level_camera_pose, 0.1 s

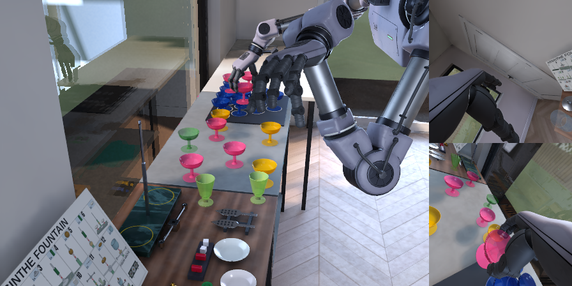R 112 598 1740, 0 100 0, -89 0 -46, 65, tips 15 7 124, 24 87 125, 5 87 125, -12 43 56, -28 40 51. L 104 286 697, -11 81 -57, 69 48 54, 96, tips 15 12 123, 26 -105 124, 5 -106 125, -16 -106 122, -40 -102 103. Base. Camera 762, -1 44 90, 100 1 0
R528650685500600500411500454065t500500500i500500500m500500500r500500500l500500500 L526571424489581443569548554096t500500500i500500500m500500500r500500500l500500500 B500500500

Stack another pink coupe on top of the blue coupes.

R530649699500600500408500461050t501514500i499492500m500492499r500499501
